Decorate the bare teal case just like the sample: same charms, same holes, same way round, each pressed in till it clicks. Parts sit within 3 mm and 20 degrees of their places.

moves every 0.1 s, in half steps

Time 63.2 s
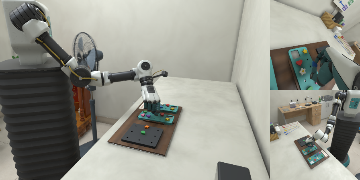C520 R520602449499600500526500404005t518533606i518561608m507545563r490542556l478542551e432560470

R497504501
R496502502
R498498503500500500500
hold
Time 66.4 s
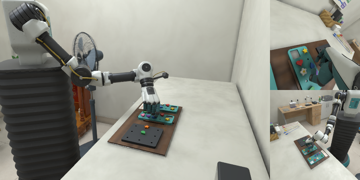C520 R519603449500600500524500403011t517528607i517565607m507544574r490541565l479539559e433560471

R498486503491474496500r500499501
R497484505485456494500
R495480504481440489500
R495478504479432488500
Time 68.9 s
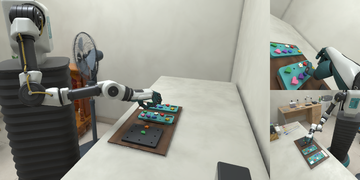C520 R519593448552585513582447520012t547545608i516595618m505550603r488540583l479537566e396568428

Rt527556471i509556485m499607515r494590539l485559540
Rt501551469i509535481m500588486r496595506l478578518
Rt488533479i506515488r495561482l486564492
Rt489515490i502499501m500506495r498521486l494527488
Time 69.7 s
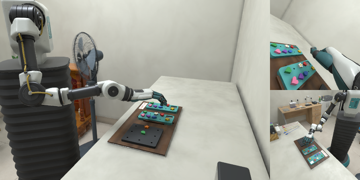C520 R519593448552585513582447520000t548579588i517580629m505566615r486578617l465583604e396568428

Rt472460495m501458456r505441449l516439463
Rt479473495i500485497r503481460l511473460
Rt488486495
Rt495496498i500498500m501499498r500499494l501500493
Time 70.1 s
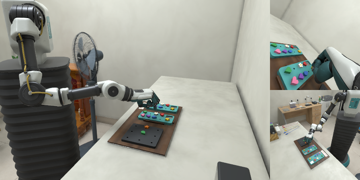C520 R519593448552585513582447520000t523546582i517553626m506544580r490540568l477538562e396568428

R501502503t497497498i500498499m501499498r500500497l500501497
R501510503m500499498
R501522503t499499499i501496499m500500495
R501534503i500501500
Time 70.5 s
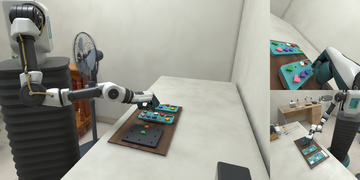C520 R520597448552585513582447520000t521544580i517547624m506543576r490540566l477539559e396569429

R501534503i500501500
R501526503497498501500
R501520503
R499524502500500500500i500502501
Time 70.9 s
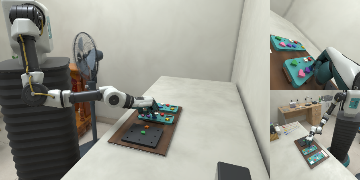C520 R520602448552585513582447521000t521544580i518546624m506543574r490540566l477539559e396570432

R497530501
R494538501
R496542499i499502500
R500542500
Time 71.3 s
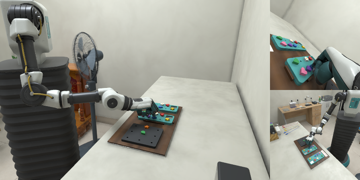C520 R519603449554583513580444520000t521544580i517550625m506543574r490540566l477539559e396570433

R503540499
hold
Ri500501500
R498536499
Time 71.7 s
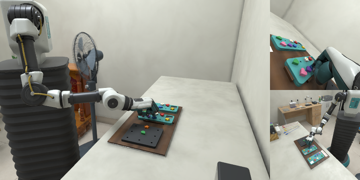C520 R520603449554583514580444521000t521544580i517548625m506543574r490540566l477539559e396570433

R498512499
R498484499
R489474505
R476472513
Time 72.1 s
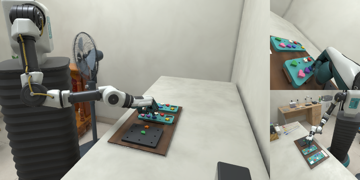C520 R519601449551585513582447520000t521544580i517547624m506543574r490540566l477539559e395570431

R464486517i500502501
R466498518
R478508511i500502501
R491512506i499500500
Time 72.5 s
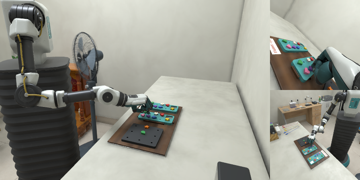C520 R513601451552585513582447520000t521544580i517549625m506543574r490540566l477539559e390571431

R500520500i500499500
R500528500
R499532502
R497542501
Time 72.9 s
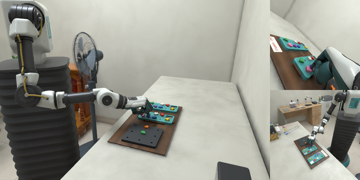C520 R513603451554583513581445521000t521544580i517549625m506543574r490540566l477539559e389571432

R497542501
hold
Ri500497499
hold
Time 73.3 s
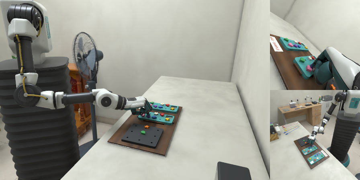C520 R512603451554583514580444521000t521544580i517551626m506543574r490540566l477539559e389571433

Ri500496499
R501526498
R501496498i501496499
R496476502i501494498
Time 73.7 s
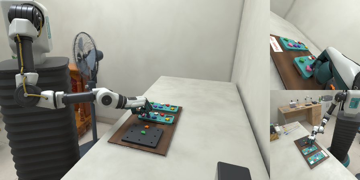C520 R512603451552584513582446521000t521544580i517549625m506543574r490540566l477539559e389571432

R486470510i501494498
R471476514i500498499
R463494515i500501501
R470504516i500503501
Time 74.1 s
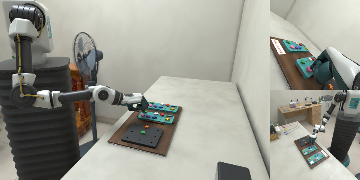C520 R507600453551585513582447520000t521544580i517547624m506543574r490540566l477539559e385571430

R484510509
R497516505
R502526501
R502532501
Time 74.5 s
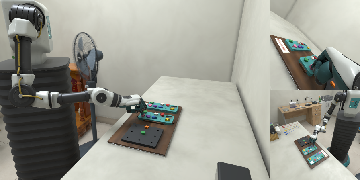C520 R506603454553584513582446520000t521544580i518546624m506543574r490540566l477539559e383572432

R497538501i499502501
R497544498
R501542498i499502501
hold
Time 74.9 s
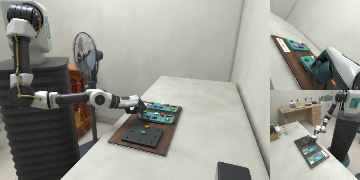C520 R505603454554583514580444521000t521544580i517550625m506543574r490540566l477539559e383572433

Ri500499500
Ri500499500
R502538497i500499500
R502514497
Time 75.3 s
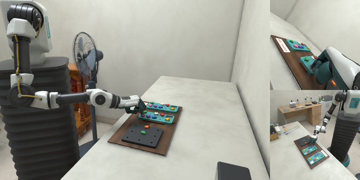C520 R505603454554583514580444521000t521544580i517549625m506543574r490540566l477539559e383572433

R503484499
R511474515
R515472535
R514486546
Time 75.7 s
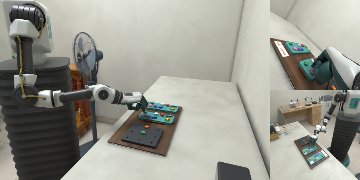C520 R508600458551585513582447520000t521544580i517548625m506543574r490540566l477539559e384572434

R514498546
R510508531
R505512513
R502522501
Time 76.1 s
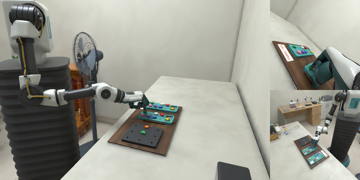C520 R510602463551585513582447520000t521544580i517548625m506543574r490540566l477539559e386575442

R500528500
R497532501
R496540499
R498542499
